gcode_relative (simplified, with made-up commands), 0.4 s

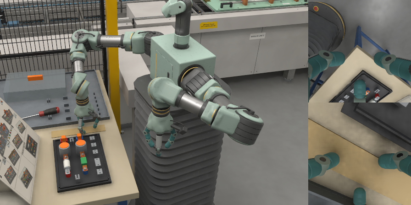R 411 -198 877, -5 1 -100, 98 -19 -5, 56, tips 0 -38 144, 31 18 141, -31 18 141. L 303 370 1158, 0 0 -100, 50 87 0, 44, tips 0 30 146, 26 -15 146, -26 -15 147. Base. Camera 777 1275 2027, -37 -75 -56, -90 43 3

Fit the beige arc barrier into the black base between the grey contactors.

T1 G91 G1 X-1.0 Y-0.1 Z-7.8 A0.0 B0.0 C0.0 S55.6
T1 M100 (thumb) 0.0 2.6 -3.7
T1 M100 (index) -3.1 -1.6 -6.0
T1 M100 (middle) 2.9 -1.5 -6.0
T2 G91 G1 X-0.5 Y0.2 Z0.1 A0.0 B0.0 C0.0 S44.6
